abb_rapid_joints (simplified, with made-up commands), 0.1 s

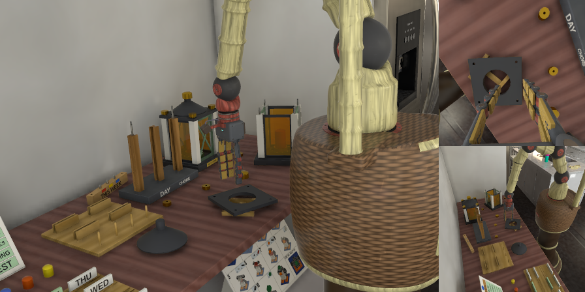R joints 9 23 46 97 -1 14 104, 484 -69 86, 0 0 -100, 93 -37 0, 55. Torso joints 425. Base. Camera -476 1175 697, 60 -74 -31, -79 -61 -7
MoveAbsJ [8.7,22.8,45.9,96.8,-0.6,14.2,103.8], v10, fine, tool0;
g_MoveTo 55.0;
Set_torso [424.7];
Set_base [0.0,0.0,0.0];

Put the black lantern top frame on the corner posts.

MoveAbsJ [8.9,24.6,45.9,95.1,-0.6,14.0,103.5], v80, fine, tool0;
Set_base [0.1,0.1,0.0];
